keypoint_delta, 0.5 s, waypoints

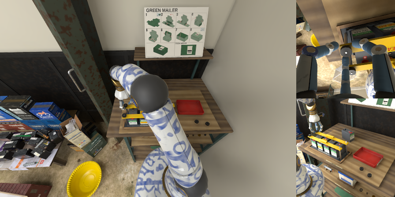R -153 560 452, 0 100 0, 77 0 -64, 37, tips 0 -26 146, 26 9 147, -22 13 147. Base. Camera 1549, 0 74 67, 100 0 0

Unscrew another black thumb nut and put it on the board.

R501500496516500484485500515t500506500i492501500m505497500 B500500500
